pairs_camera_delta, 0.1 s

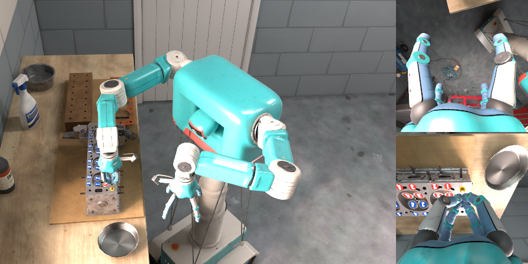R -319 175 1618, -7 74 67, -60 51 -62, 0, tips 0 -6 124, 7 0 124, 0 7 123, -7 0 124. L -48 232 1411, -7 73 68, -66 -55 51, 126, tips 0 73 123, 73 0 123, 0 -73 123, -73 0 123. Base. Camera 1441, 8 -73 -68

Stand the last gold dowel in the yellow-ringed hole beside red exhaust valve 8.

R: position x=-2 y=-8 z=+9 grip=-1 thumb thumb_x=+0 thumb_y=+2 thumb_z=-2 index index_x=-4 index_y=+0 index_z=-2 middle middle_x=+0 middle_y=-3 middle_z=-2 ring ring_x=+3 ring_y=+0 ring_z=-2 | L: position x=+0 y=+0 z=+0 rotation rx=+0.0 ry=+0.0 rz=+0.0 | base forward=+0 left=+0 turn_left=+0.0
